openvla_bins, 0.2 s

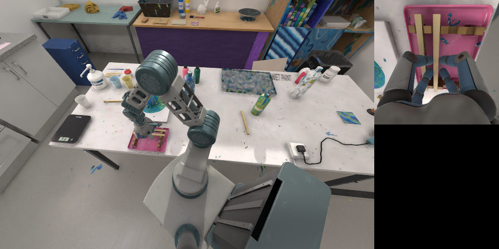R -243 59 840, 0 47 88, -76 58 -31, 27, tips 0 -23 156, 23 0 157, 0 23 157, -23 0 157. Base. Head -50 56. Camera 776, 0 -56 -83

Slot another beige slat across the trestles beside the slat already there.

128 128 128 128 128 128 45 128 128 128 128 128 128 128 128 128 128 128 128 128 128 128 128 128
